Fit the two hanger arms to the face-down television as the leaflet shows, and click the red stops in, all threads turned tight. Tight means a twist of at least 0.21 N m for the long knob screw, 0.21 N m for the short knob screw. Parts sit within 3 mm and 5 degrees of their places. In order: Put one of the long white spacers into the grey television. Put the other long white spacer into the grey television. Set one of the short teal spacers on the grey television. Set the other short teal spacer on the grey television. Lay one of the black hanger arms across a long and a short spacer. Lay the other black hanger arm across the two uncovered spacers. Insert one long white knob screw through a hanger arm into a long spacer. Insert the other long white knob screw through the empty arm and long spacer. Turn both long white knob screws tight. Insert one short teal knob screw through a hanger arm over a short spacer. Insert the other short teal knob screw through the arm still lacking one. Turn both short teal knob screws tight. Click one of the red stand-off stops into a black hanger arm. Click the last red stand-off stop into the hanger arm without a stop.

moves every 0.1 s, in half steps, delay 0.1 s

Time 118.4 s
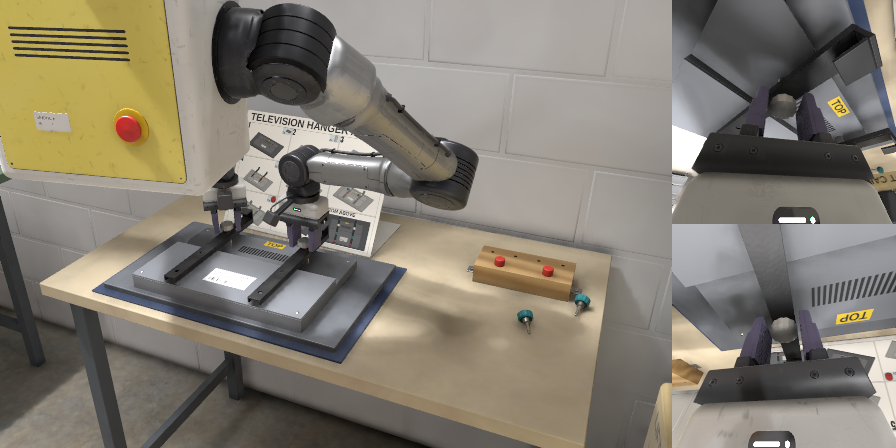C527 R481665546500600500403500525037e545602498 L435664566500600500590500543036e364578569

R500498500500390500500 L500500500500388500500
R500498500500392500500 L502500502500388500500
R498500500500392500500 L500502500500390500500
R500500500500390500500 L500502498500390500500e487528485
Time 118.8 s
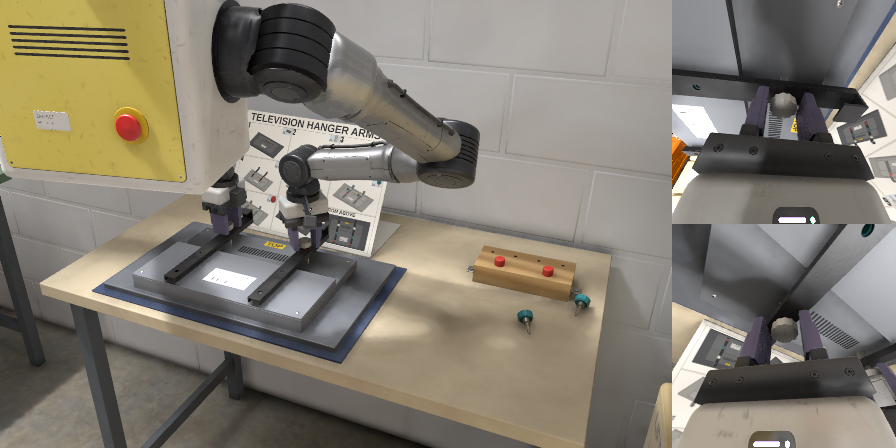C527 R481664546500600500416500445037e547595504 L436664566500600500528500596036e361584566

R500500502500392498500 L500500500500388500500
R500500500500392498500e502466530 L500500502500388500500
R498500500500392500500 L498500500500390500500
R500498500500392500500 L500500498500390500500e491528481
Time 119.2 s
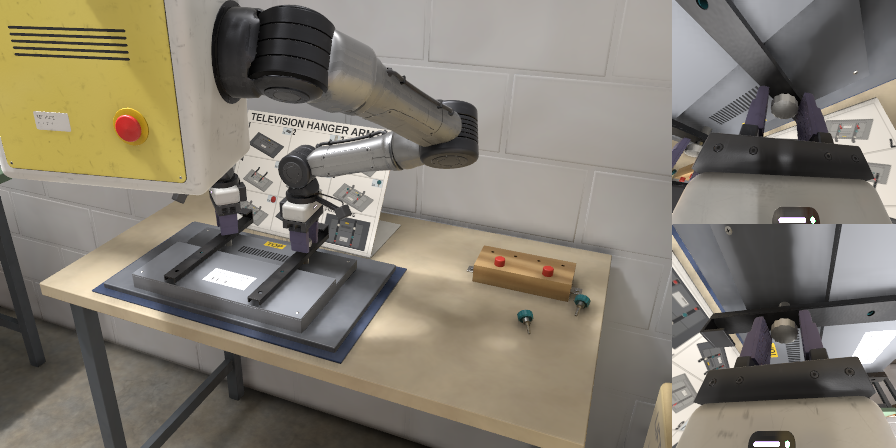C527 R481665546500600501484501401037e548588510 L435664566500600500446500584036e358591562

R500500500500392500500 L502500500500390500500
R500500500500392500500 L500500500500390500500
R500500500500390500500 L498502500500388500500
R500500500500392500500 L500500500500390500500e496530478
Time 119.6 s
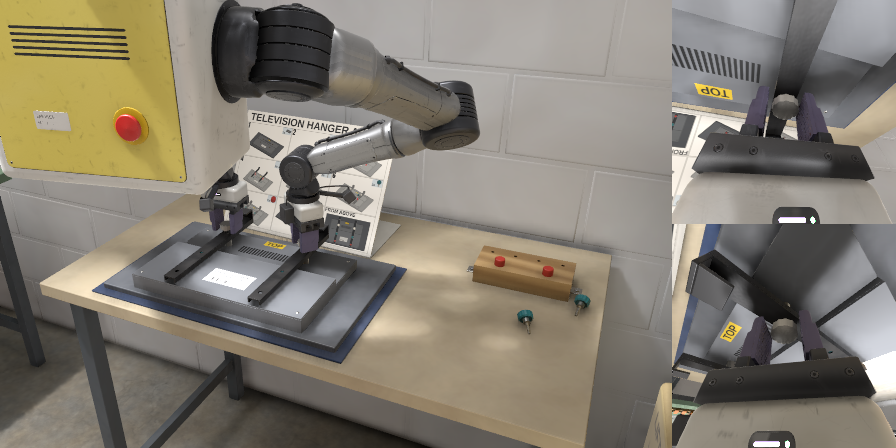C527 R481664546500600501562501421037e547581515 L435664566500600500401500516036e357598557

R500500500500392498500 L500500500500390500500
R500498502500392498500e488462531 L500500500500390500500
R500500500500392500500 L500502498500392500500
R500500500500390500500 L502500500500402500500e502528476
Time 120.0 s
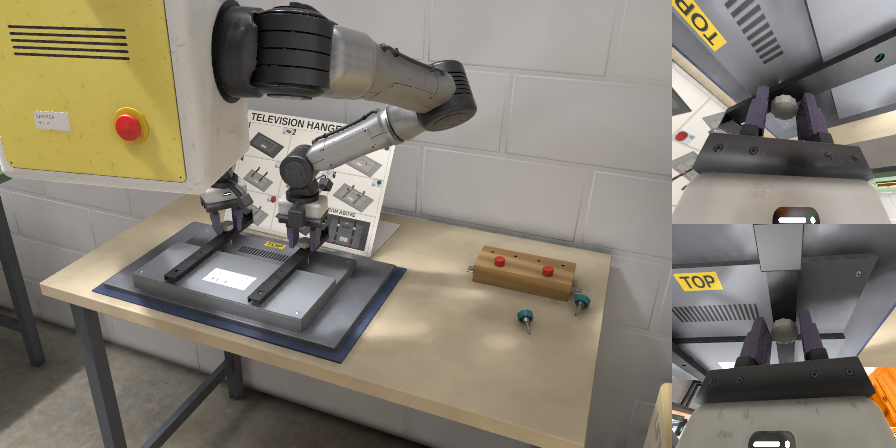C527 R481664546500600501600500492037e545574521 L435664566500600500422500438036e356605551

R500500498498394500500 L502500500500420500500
R498498500500406500500 L500500502502456500500
R500500500500422500500 L498500500500486500500
R500500500500456500500
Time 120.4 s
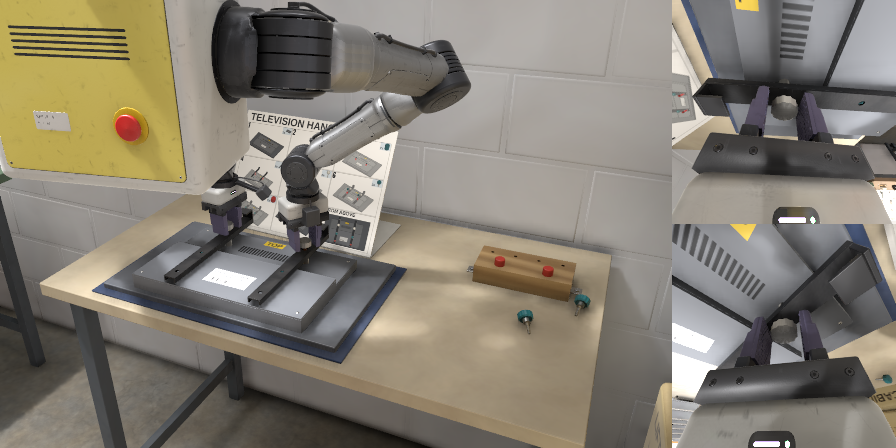C527 R481664546500600500581500559037e542568526 L435664566500600500450500413036e356609548

R500500502500486500500 L500500500
hold
hold
R500500500500500500463 L500500500500500500464
hold
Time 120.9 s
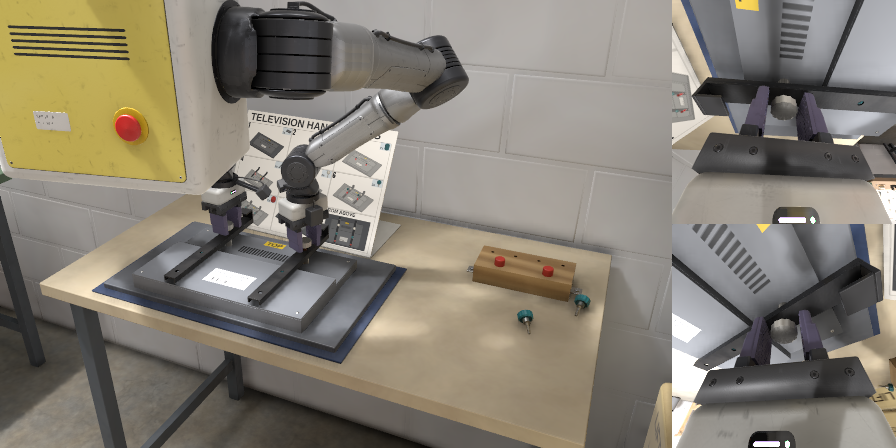C527 R481664546500600500577500564037e542567526 L435664566500600500450500413036e356609548

hold
hold
hold
hold
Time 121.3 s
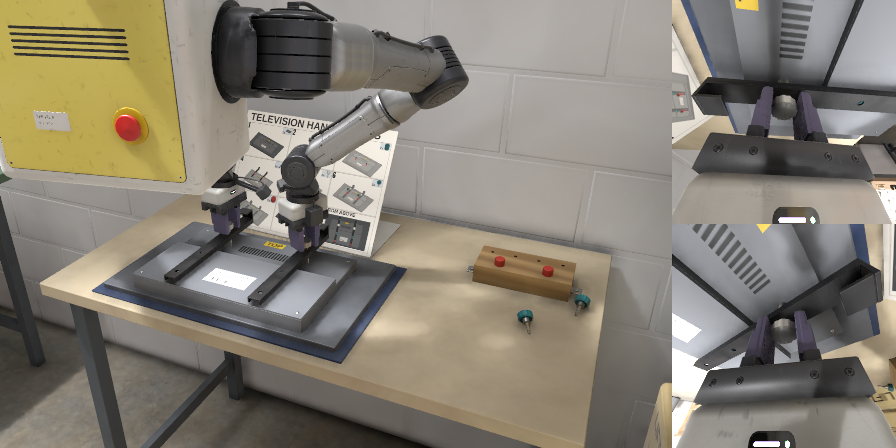C527 R481664546500600500577500564028e542567526 L435664566500600500450500413027e356609548

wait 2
R500500500500506500500 L500500500500504500500
R500500500500522500500 L500500500500522500500
R500500500500542500500 L500500500500546500500
R500500500500572500500 L500500500502576500500e500472526
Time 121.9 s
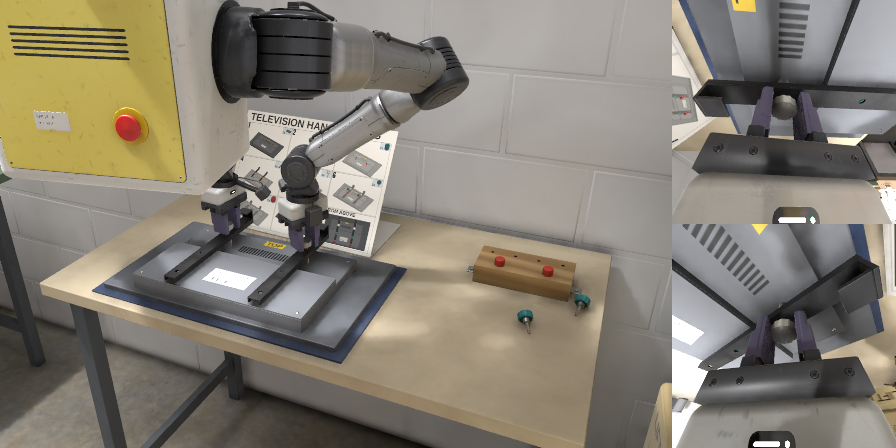C527 R481664546500600500584500555028e543569525 L435664566500600500440500420027e356607549

R500500500500596500500 L502500500502602500500
R500500500500606500500 L502500500500612500500
R500500500500608500500e512528477 L502500500500614500500
R500500500500610500500 L502500500500614500500
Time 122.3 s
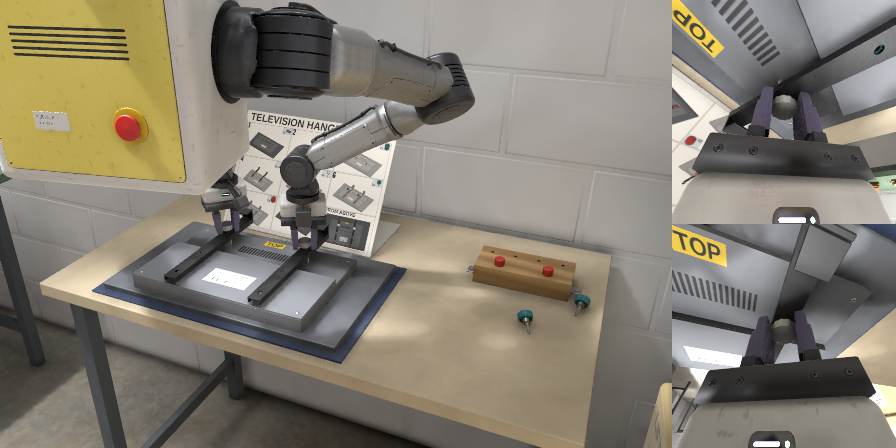C527 R481665546500600500599500486028e545575520 L435664566500600500401500483027e356600555

R500500500500608502500 L502500500500614500500e508462529
R500500500500608502500 L502500500500614500500
R500500500500610500500 L504500500500614500500
R498500500500610500500 L504500500500616500500
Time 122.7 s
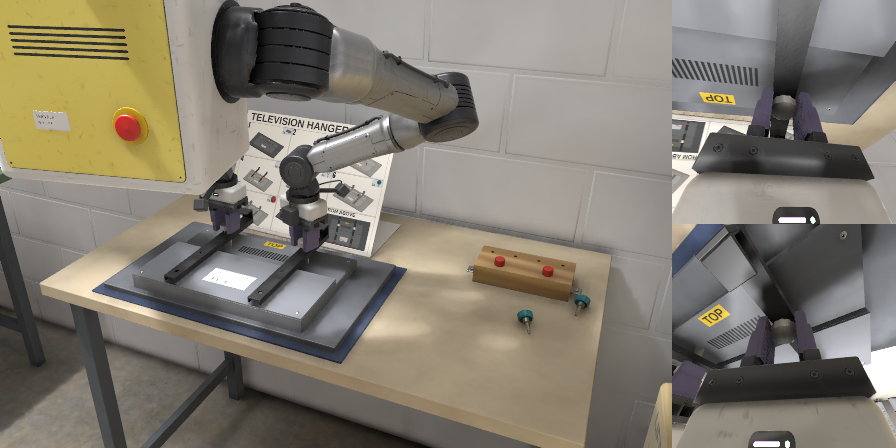C527 R481665546500600500565500424028e547581515 L435664566500600500417500556027e357594560

R498500500500610502500e502528478 L504500500500616500500e514464523
R498500500500608502500 L504500500500614500500
R498500502500608502500 L504500500500614500500
R498500502502608500500 L504500498500616500500
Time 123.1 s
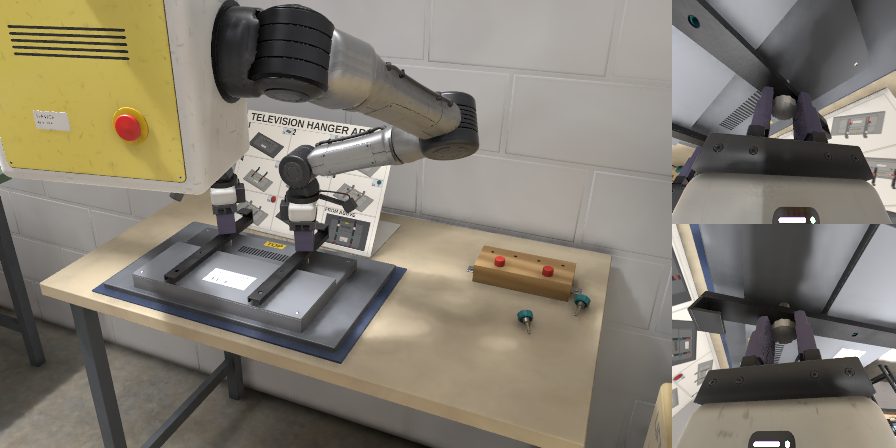C527 R481665546501600500477500403028e547590508 L435665566500600500500500600027e360585565

R498500502502608500500 L504500498500616500500e517468517
R500500502502610500500 L504500498500616500500
R500500502502608500500e496528478 L504500498500614500500
R500500502502608500500 L504500498500614500500
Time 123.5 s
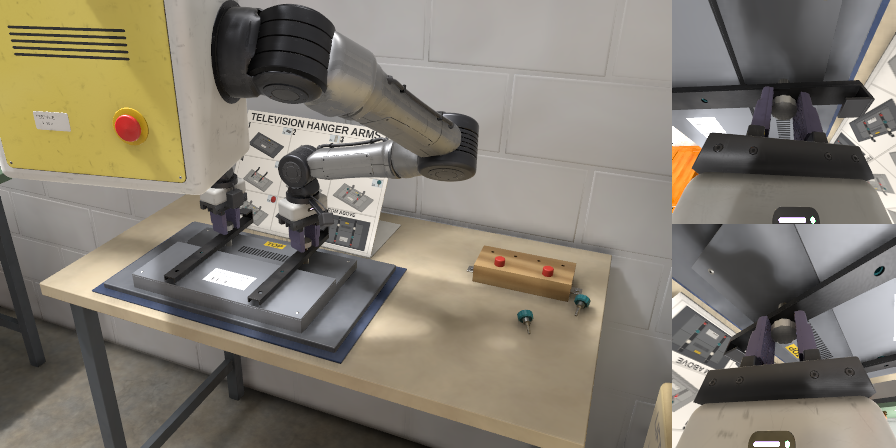C527 R481665545501600499413500451028e547597503 L435665567500600500577500564027e364578569

R500500502502610500500 L504500498500614500500e523468514
R500500502502610500500 L502500496500614500500
R500500502502608500500 L502500496500614500500
R500500502502608500500e488528475 L502500498500616500500
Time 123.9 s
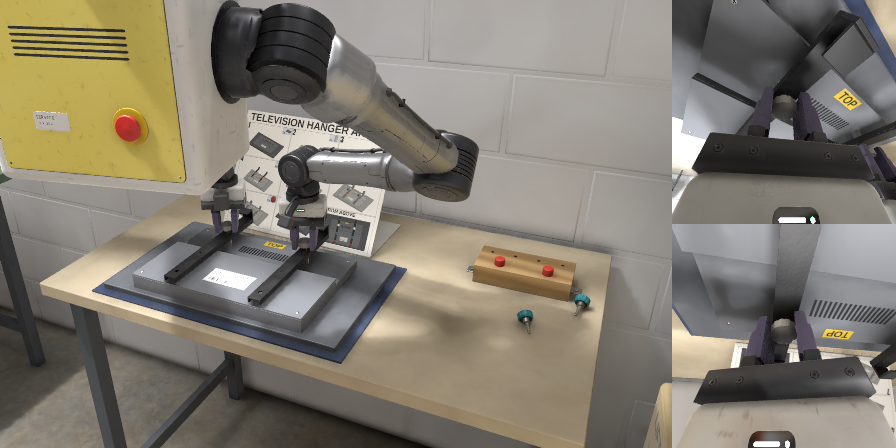C527 R481665545500600499405500531028e544604497 L435665567500600500599500483027e368572571

R502500502502608500500 L502500498500614500500
R502500502500610500500 L502500498500602500500
R502500502500608500500 L500500498500582500500e519476508
R502500502500596500500e484528477 L500500498500546500500
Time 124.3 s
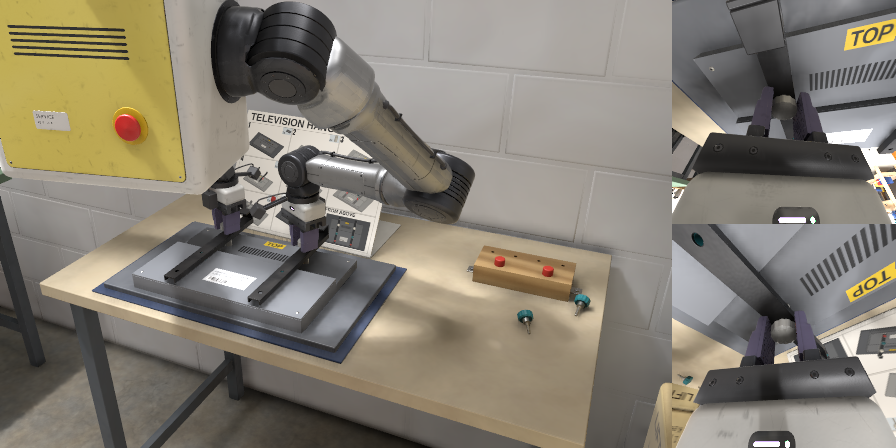C527 R480665546500600499459500591028e541611491 L435665567500600500557500418027e372567573

R502500502500578500500 L500500498500516500500
R502500500500544500500
hold
hold
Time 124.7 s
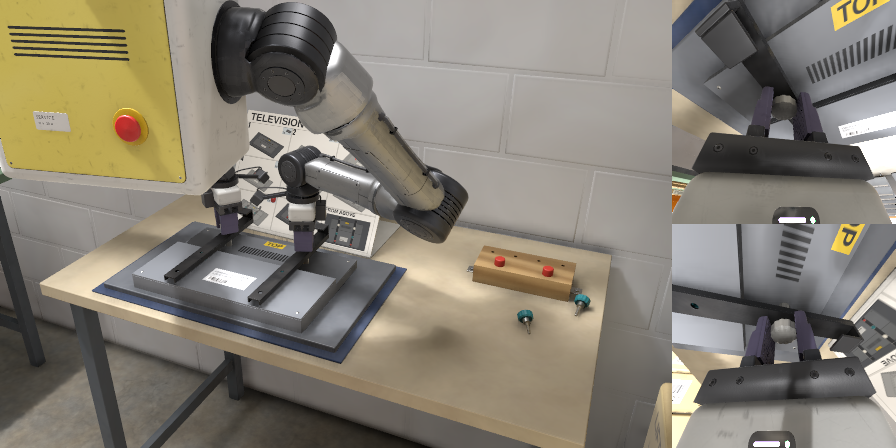C527 R480665546499600500504500600028e538614488 L435665567500600500544500410027e373566573

R502500500500500500510 L500500498500498500510
R502500500500500500509 L500500498500498500509
hold
hold
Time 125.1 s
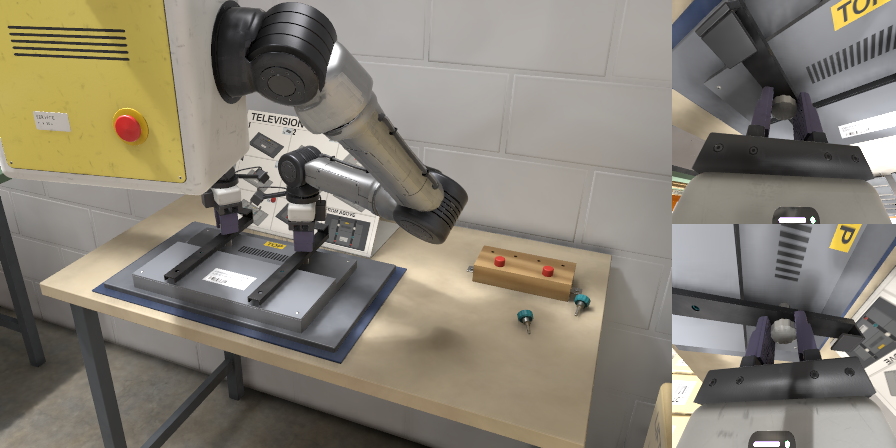C527 R480665546499600500505500600028e538614488 L435665567500600500545500410027e373566573

hold
hold
hold
hold
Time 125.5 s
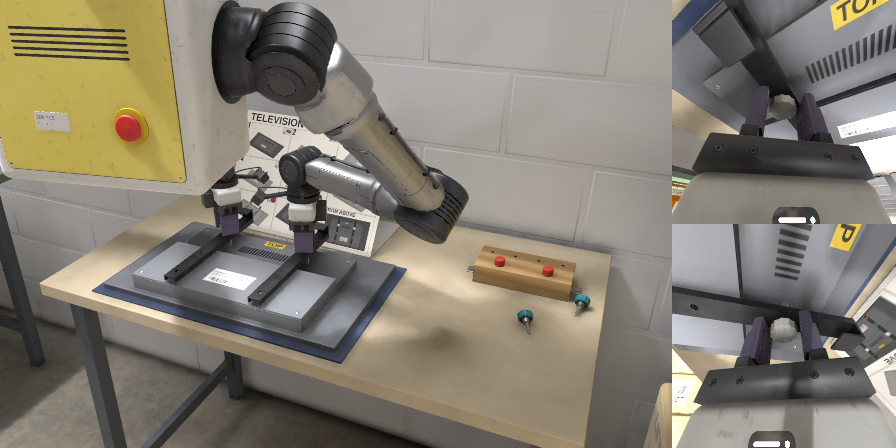C527 R481665546499600500505500600037e538614488 L435665566500600500545500411036e373566573

hold
R500500500500488500500 L500500500500488500500
R500500500500470500500 L500500500500468500500
R500498500500442500500 L500500500500438500500
R500500500500412500500e520470528 L502500500500408500500
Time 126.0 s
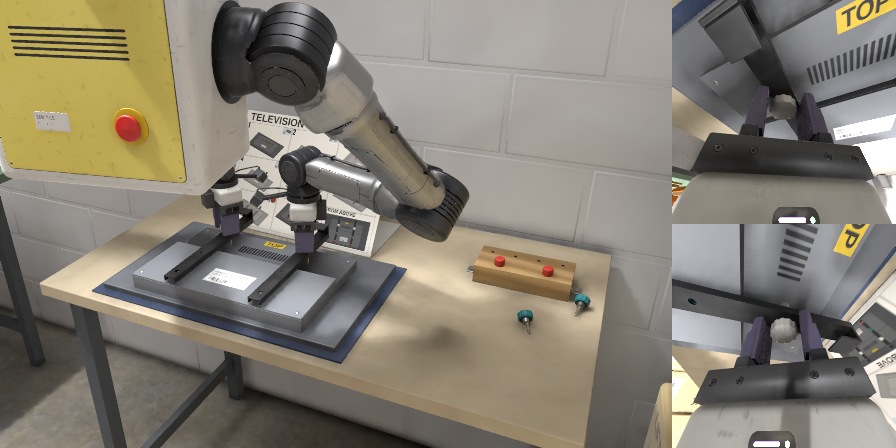C527 R481665546500600500488500599037e540612490 L435665566500600500560500420036e371568572

R500500502500396500500 L500500500500392500500
R502500500500392500500 L500500502500386500500
R498500500500392500500 L500500500500384500500
R500500498500392500500e514464529 L500500500500386500500e485526491
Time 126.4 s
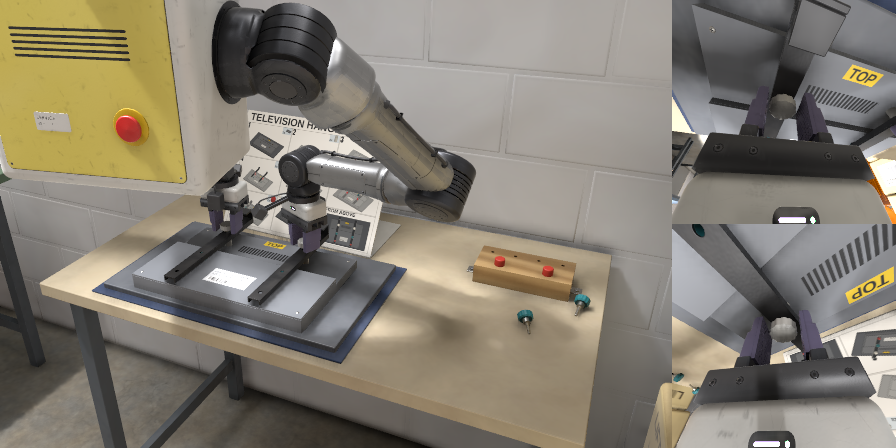C527 R481665546500600500421500562037e544605496 L435665566500600500599500489036e366575570

R500500500500392500500 L500500500500386500500
R502498502500392500500 L500500500500386500500
R500500500500392500500 L500502498500386500500e485528487
R498500500500392500500 L500502500500386500500
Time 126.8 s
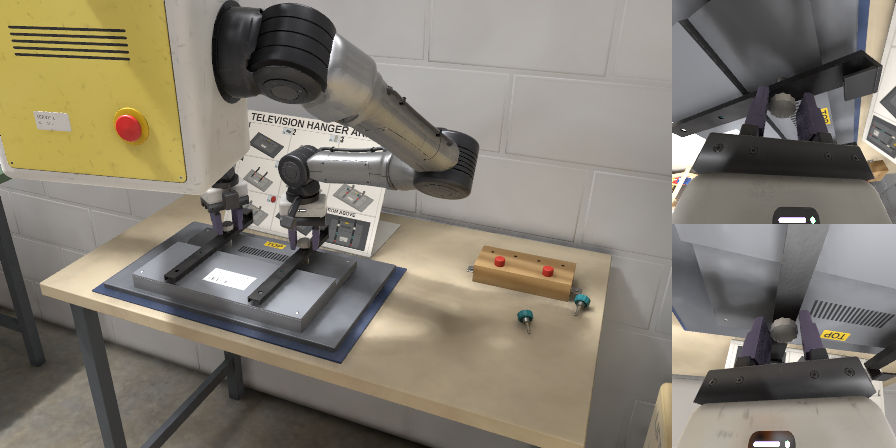C527 R481665546500600500401500484037e546598502 L435665566500600500572500569036e363581568

R500500500500392500500e506466531 L502500502500386500500
R500500500500390500500 L500500500500386500500
R500498500500390500500 L500500500500386500500e487528483
R498498500500392500500 L500500500500386500500
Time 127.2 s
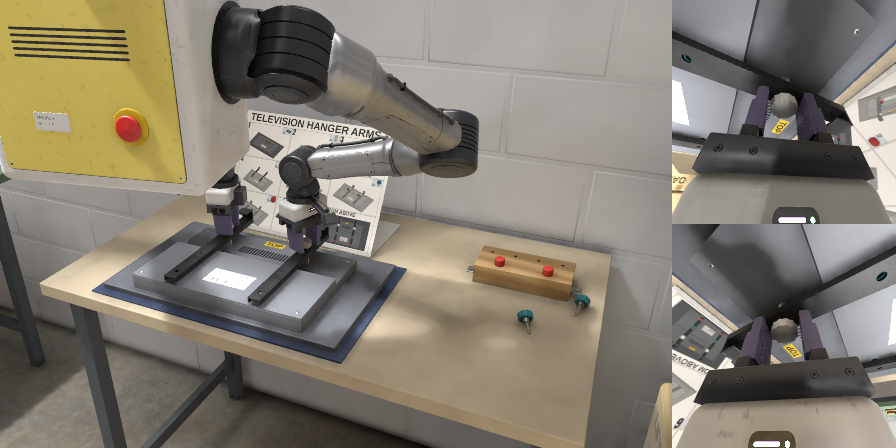C527 R481665546500600500445500416037e548590508 L436665566500600500494500600036e360587564

R500500502500392498500 L500500500500386500500
R500500500500392498500 L498502498500384500500
R500500498500392500500 L500500500500386500500e491530481
R500500500500390500500 L500500500500386500500
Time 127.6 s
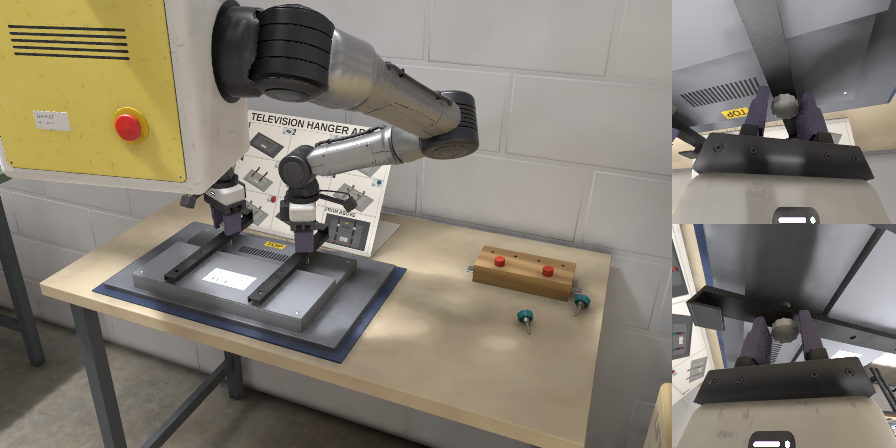C527 R481665546500600501524500403037e547584513 L435665566500600500419500559036e358595559

R500500502500392500500e494464530 L500500502500386500500
R498500500500392500500 L500500500500384500500
R500500500500390500500 L500500500500384500500e498532474
R500500498500390500500 L500500498500384500500
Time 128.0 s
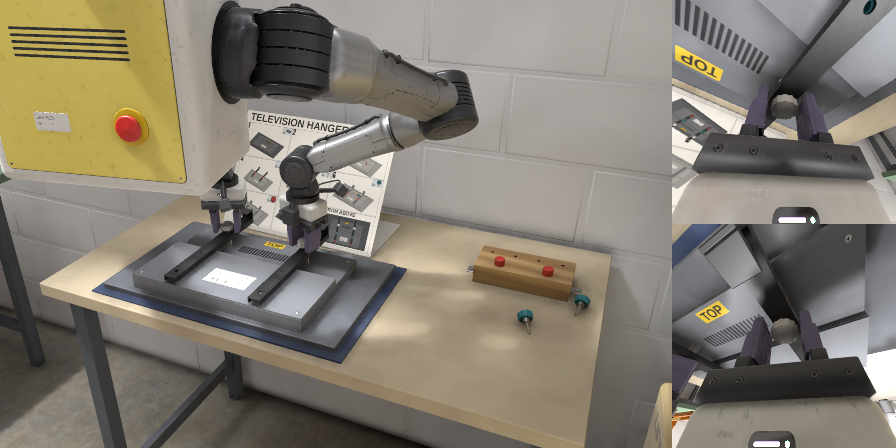C527 R480665546500600501588501452037e546576519 L435665567500600500403500476036e356602554

R500500500500392500500 L500500500502394500500
R500500500500392500500 L500502498500406500500e502528476
R500498500500398498500 L500502498500434500500
R500498500500410498500 L500500502500472500500
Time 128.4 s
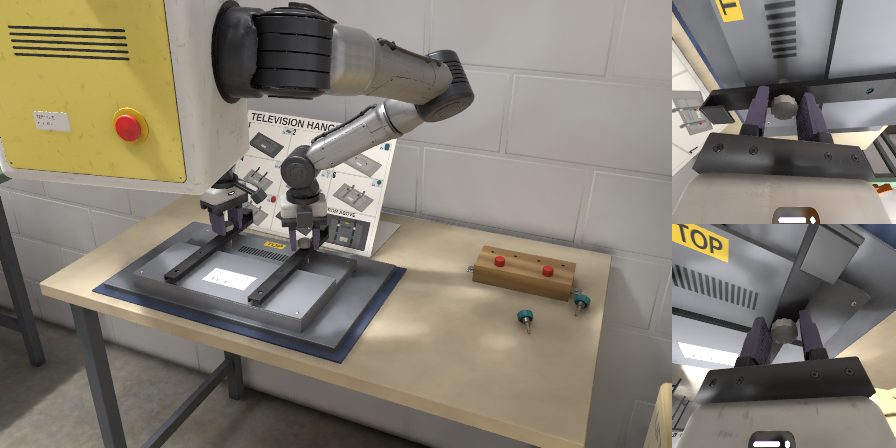C527 R481665546499600500595500532037e543570525 L435665566500600500446500416036e356608549

R500500500500438500500
R500500500500474500500
hold
hold
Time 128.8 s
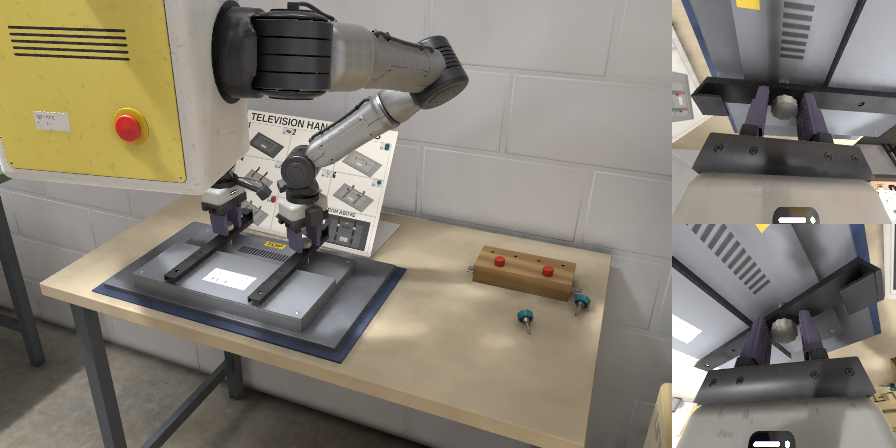C527 R481665546500600500577500564037e542567526 L435665566500600500451500413036e356608548

R500500500500500500464 L500500500500500500464
hold
hold
hold
hold
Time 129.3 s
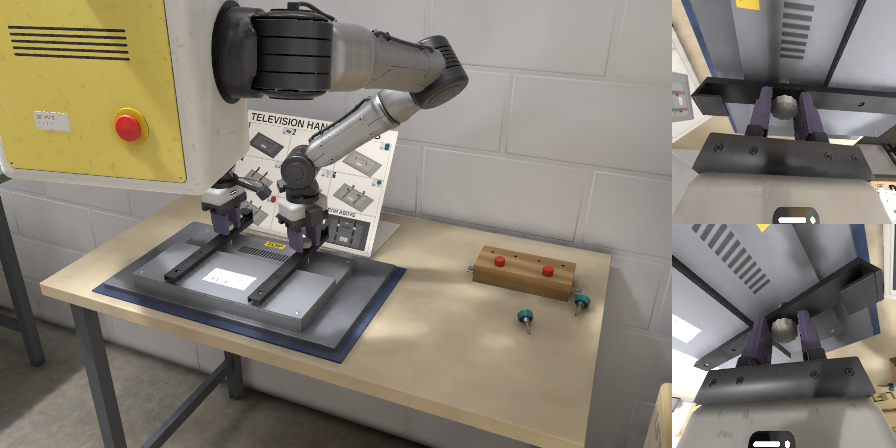C527 R481665546500600500577500564029e542567526 L435665566500600500451500413028e356608548

hold
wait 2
R500500500500504500500 L502500500502504500500
R500500500500520500500 L502500500502520500500
R500500500500542502500 L502500500500544500500
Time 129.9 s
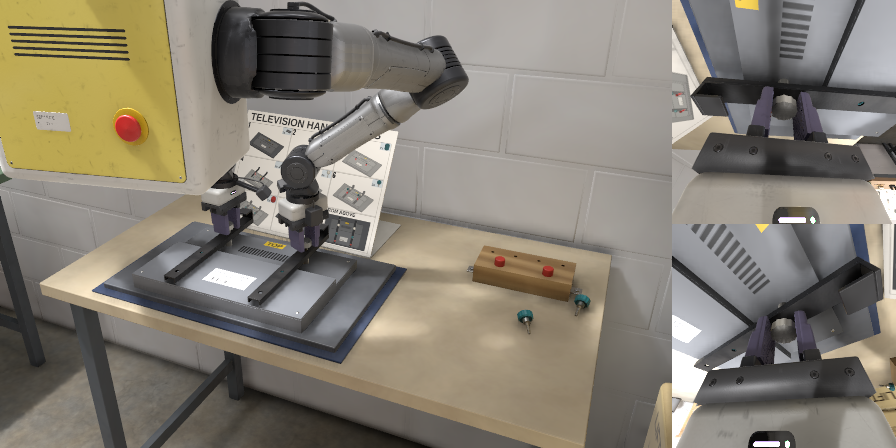C527 R481665546500600500578500563028e542567526 L435665566500600500450500413027e356608548

R500500500500574502500 L502500500500578500500
R500500500500598502500e512528479 L502500500500604500500e500466530
R500500500500606502500 L502500500500614500500
R500500500500608502500 L502500500500616500500
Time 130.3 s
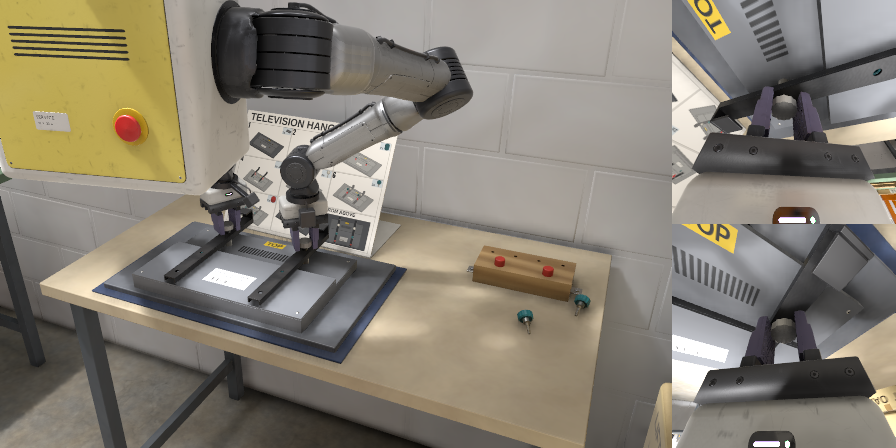C527 R481665546500600501600500506028e545573522 L435665566500600500408500461027e356602554

R500500500500608502500 L502500500500616500500e504462528
R498500500500608502500 L502500500500616500500
R498500500500610502500 L502500500500616500500
R500500500500610502500 L504500500500616500500e510464525
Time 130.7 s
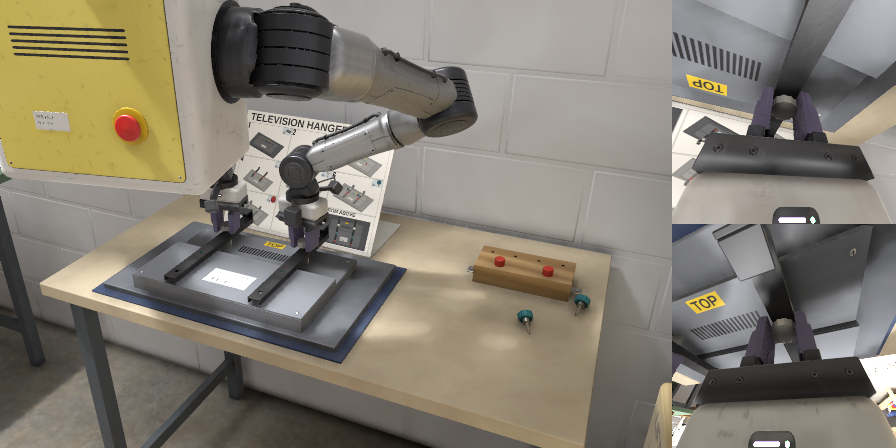C527 R481665546501600500579500439028e546579517 L435665566500600500407500536027e357596559

R500500500500608502500 L504500500500618500500
R500500500502608502500e504528476 L504500500500618500500
R500500500502610502500 L504500500500616500500
R500500500502610500500 L504500500500616500500
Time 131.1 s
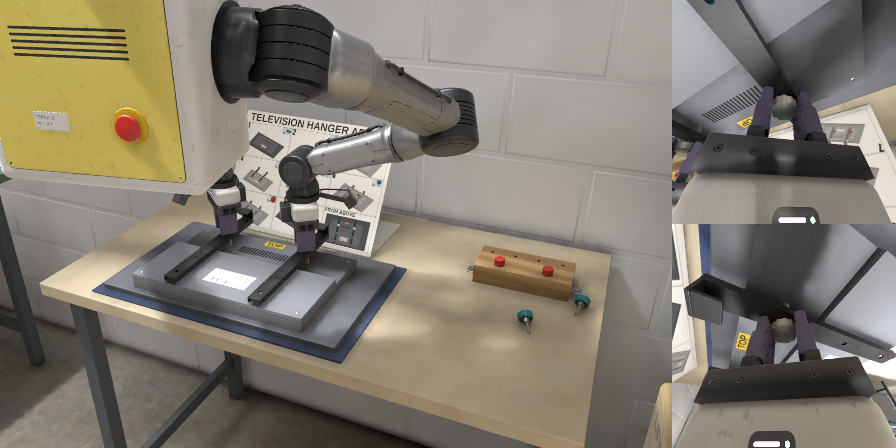C527 R481665546501600500498500400028e547588510 L435665566500600500478500598027e360587564

R500500500502608500500 L504500500500618500500e517464519
R500500500502608500500 L504500500500616500500
R500500502502608500500 L504500498500616500500
R500500502502608500500e496528478 L504500498500616500500
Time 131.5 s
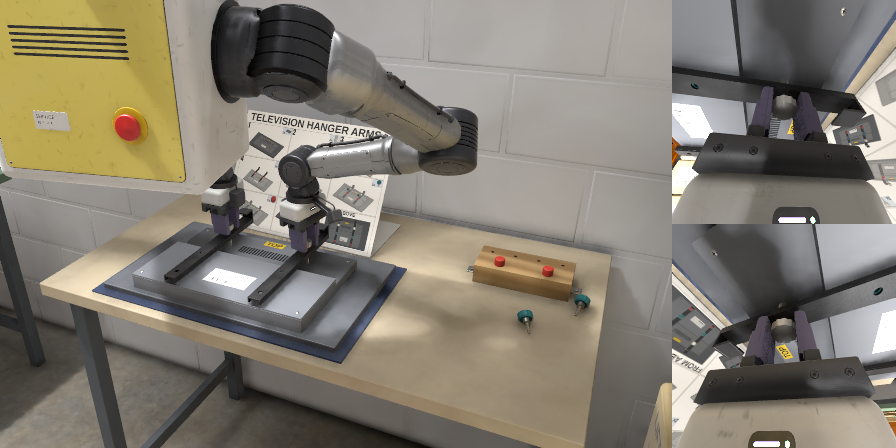C527 R481665546500600499425500434028e547595504 L435665567500600500561500579027e363580568

R500500502502608500500 L504500498500616500500
R500500502502610500500 L504500498500616500500e523468514
R500500502502610500500 L502500498500616500500
R500500502502608500500 L502500498500616500500
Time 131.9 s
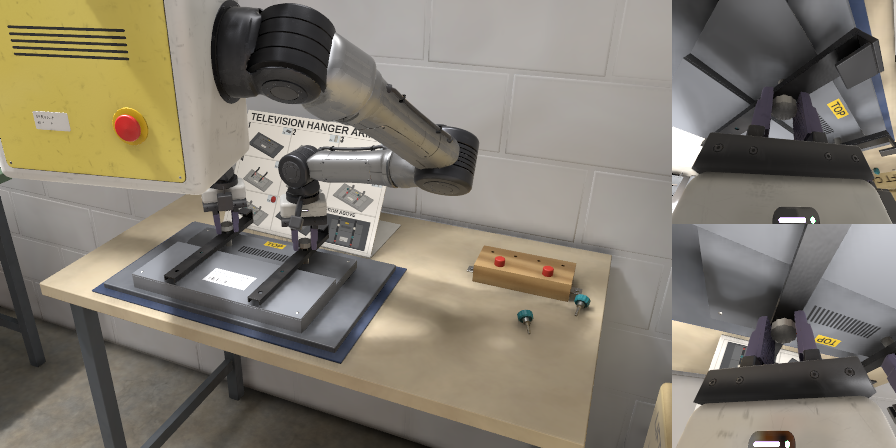C527 R481665546500600499401500511028e545602498 L435665567500600500600500504027e367573571

R500500500500608500500e488530475 L502500498500616500500
R500500500500608500500 L502500498500614500500
R500500500500608500500 L502500498500602500500e523474508
R500500500500606500500 L502500498500584500500
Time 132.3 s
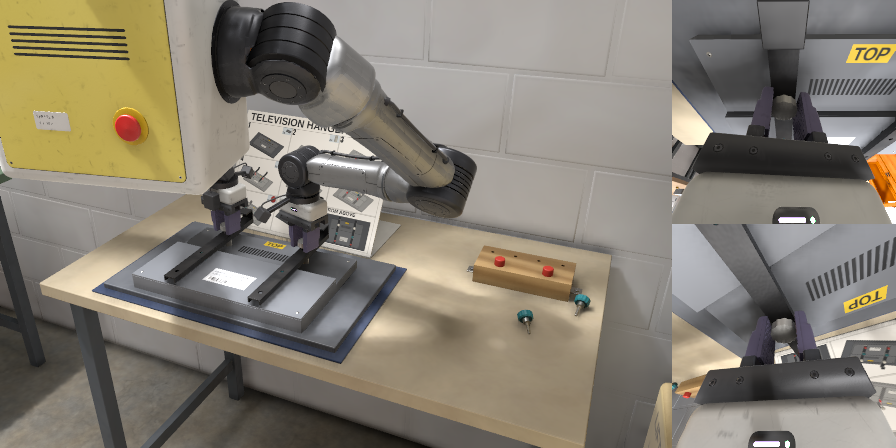C527 R481665546500600500440500580028e542609492 L435665567500600500569500427027e372568572

R500500500500596500500 L502500500500548500500
R500500500500580500500e485522483
R500500500500544500500
R500500500500514500500 L502500500500500500500
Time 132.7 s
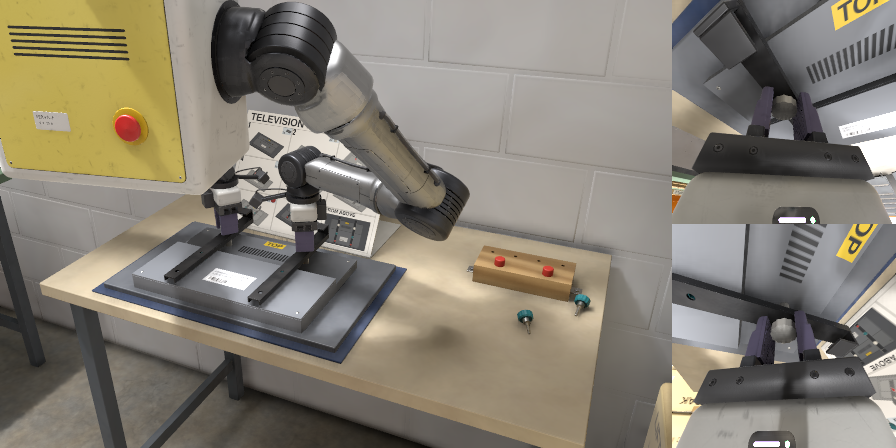C527 R481665546500600500502500600028e539614488 L435665567500600500544500410027e373567573

hold
hold
R500500500500498500510 L502500500500500500510
R500500500500498500509 L502500500500500500509
R500500500500500500500
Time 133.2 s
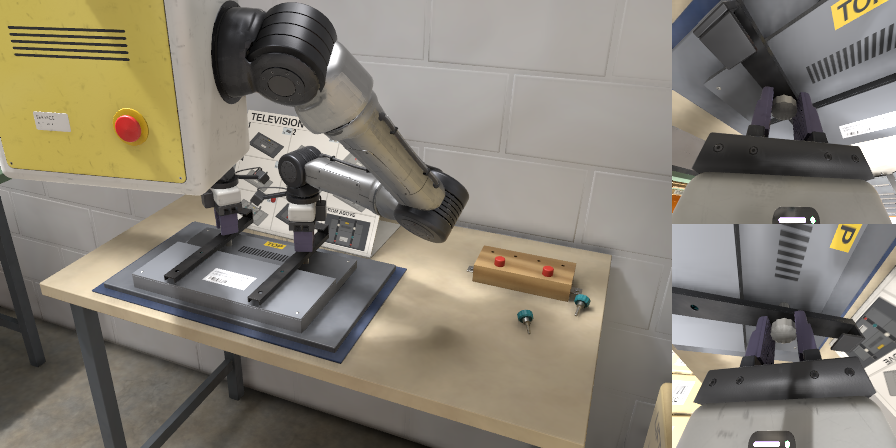C527 R481665546500600500504500600028e539614488 L435665567500600500544500410027e373566573

hold
L498500500
hold
R500500500500496500500 L500500500500494500500
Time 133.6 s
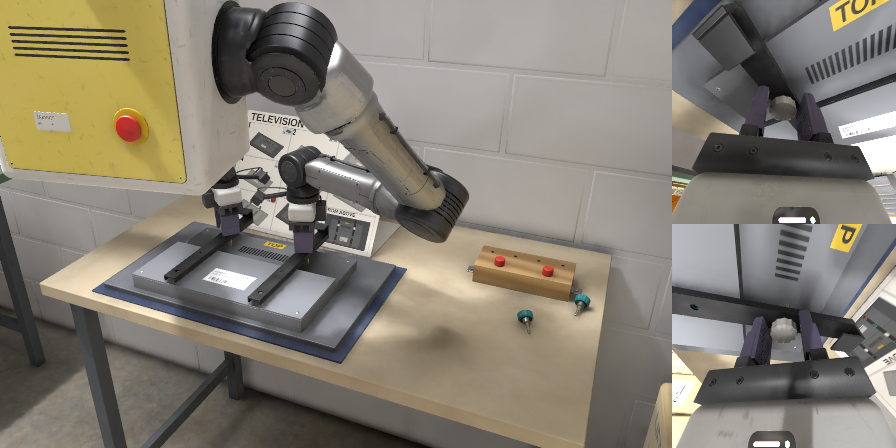C527 R481665546500600500504500600037e539614488 L435665566500600500544500410036e373567573

R502500500500478500500 L500500500500478500500
R502500500500456500500 L500500500500456500500
R500500500500424500500 L500500500500424500500
R500500500500398500500 L500500500500398500500e484518495
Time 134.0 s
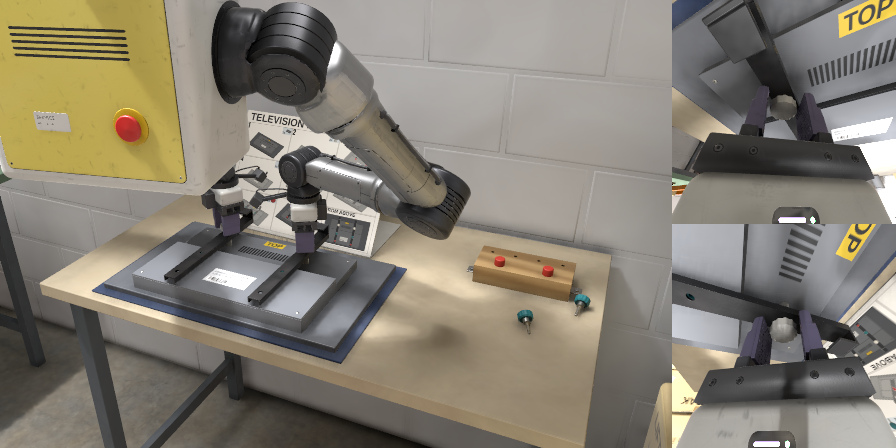C527 R481665546499600500479500598037e541611490 L436665566500600500565500424036e371569572

R500500500500386500500 L500500500500386500500
R500500500500384498500e517460533 L500500500500384500500
R500500500500386500500 L500502500500386500500
R500500500500386500500 L500500500500384500500
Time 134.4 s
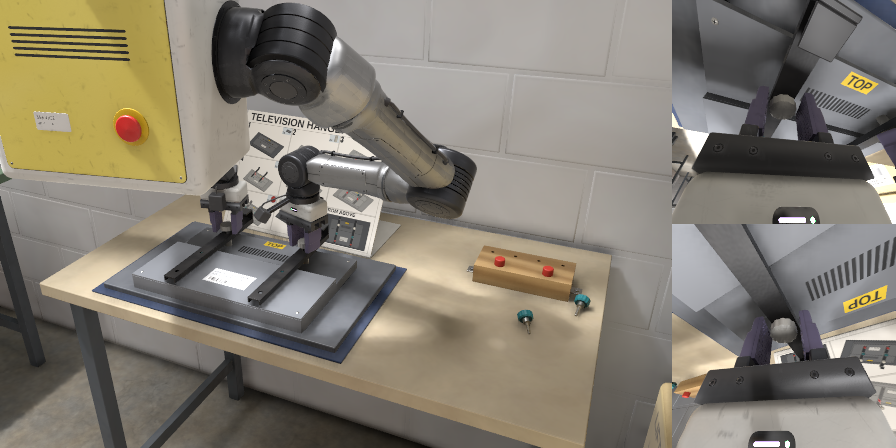C527 R480665546500600500412500548037e545603497 L435665566500600500600500499036e367575570

R500500500500386500500 L500500500500386500500
R500500500500384500500e510464533 L500500498500386500500e485526489
R500500500500386500500 L500500500500386500500
R500498502500386500500 L502500502500386500500
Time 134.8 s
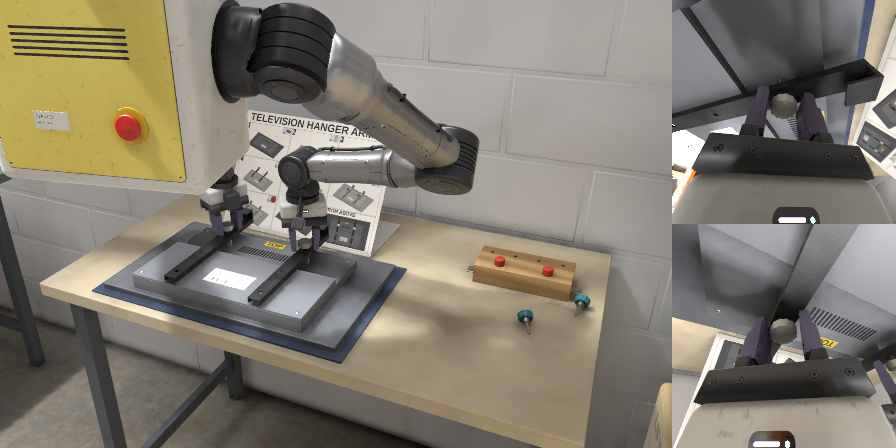C527 R481665546500600500407500464037e547596503 L435665566500600500565500576036e363581567

R500498500500386498500 L500500500500386500500
R500500500500384498500 L498500498500384500500e487528485
R498500500498386500500 L498500500500386500500
R500500502500386500500e500462530 L500500502500386500500
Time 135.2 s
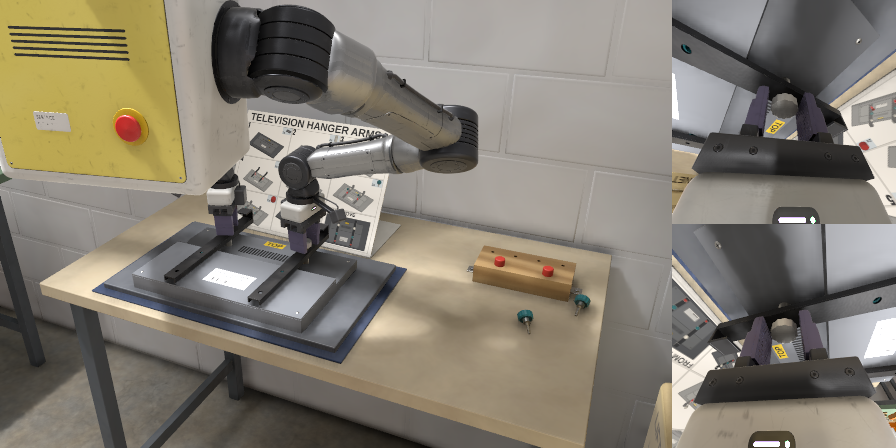C527 R481665546500600500468500405037e547589509 L435665566500600500484500599036e359588564

R500500500500386500500 L502502500500384500500
R500500500500386500500 L502502498500384500500
R500500498500384500500 L500500498500386500500e492530479
R500498500500384500500 L498500500500386500500
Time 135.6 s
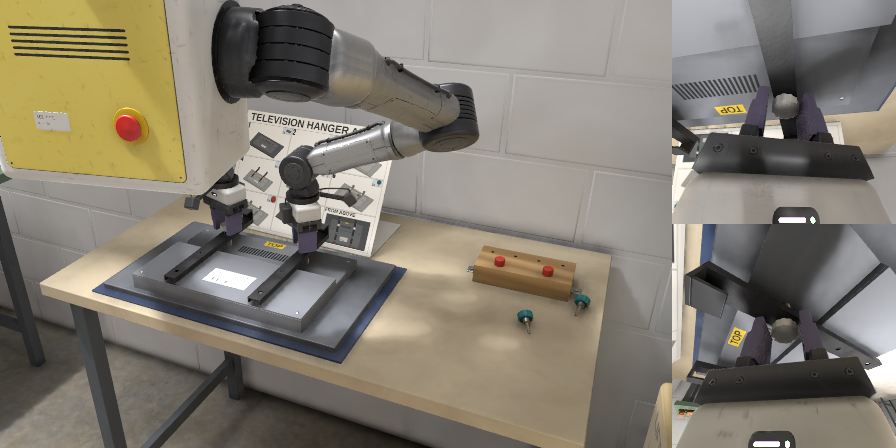C527 R481665546500600500542500409037e547583514 L436665566500600500419500559036e358594560

R500498502500384500500 L500500502500384500500
R500500500500386500500 L500500500500384500500e496532476
R500500498500386500500e486462531 L500500500500386500500
R498500500500388500500 L500500500502388500500
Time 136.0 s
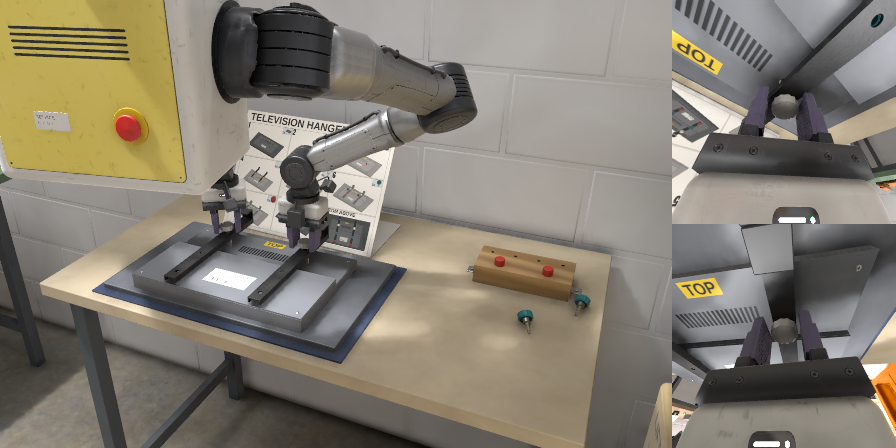C527 R481665546500600500599500485037e545573522 L435665566500600500406500466036e356603553

R500500502500400500500 L500500500502400500500
R500500500500418500500 L500500498500418500500
R500498500500454500500 L500502500500454500500
R500498500500484500500
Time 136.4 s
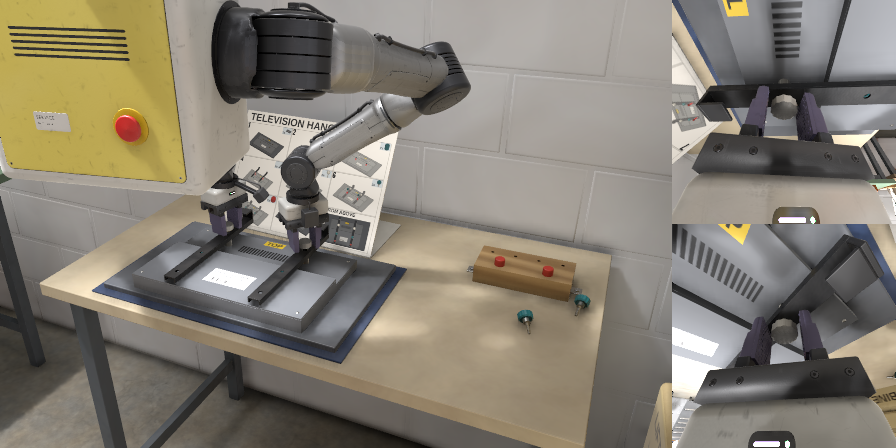C527 R481665546500600500586500551037e542568526 L435665566500600500449500414036e357609548

R500500500
L500500500500500500500
hold
R500500500500500500464 L500500500500500500464
hold
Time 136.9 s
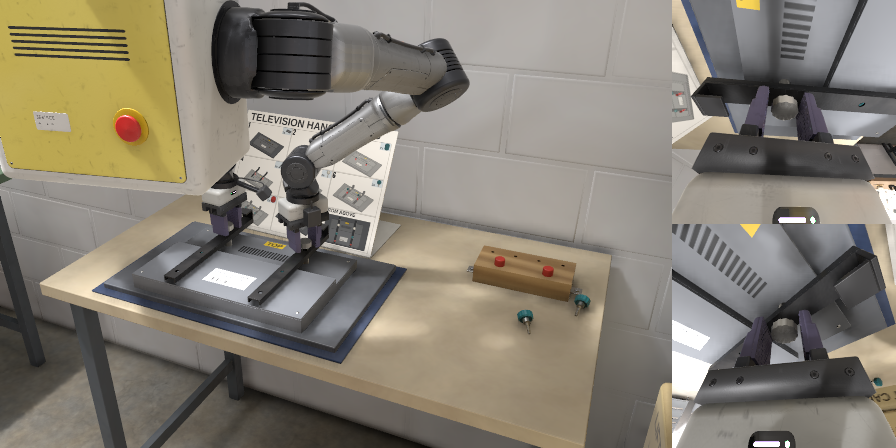C527 R481665546500600500585500553037e542568526 L435665567500600500451500413036e357609548

hold
hold
hold
hold
